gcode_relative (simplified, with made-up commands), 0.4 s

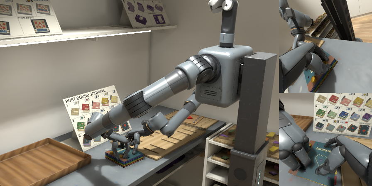R 450 182 46, 9 51 -85, 97 -24 -4, 55, tips 20 -2 123, 28 95 125, 6 44 74, -13 41 65. L 426 274 49, -3 -3 -100, 52 85 -4, 12, tips 19 -34 123, 25 -61 123, 6 -65 123, -13 -41 60. Base. Camera -516 1481 806, 55 -79 -27, -82 -58 3

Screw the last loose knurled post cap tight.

T1 G91 G1 X0.3 Y0.0 Z0.1 A0.0 B0.0 C0.0 S52.4
T2 G91 G1 X-0.2 Y-2.2 Z-2.7 A0.4 B-1.0 C49.4 S9.3
T2 M100 (thumb) -0.4 -7.6 -2.1
T2 M100 (index) 0.3 2.3 -0.2
T2 M100 (middle) 0.0 1.9 -0.1
T2 M100 (ring) 0.0 0.0 6.3
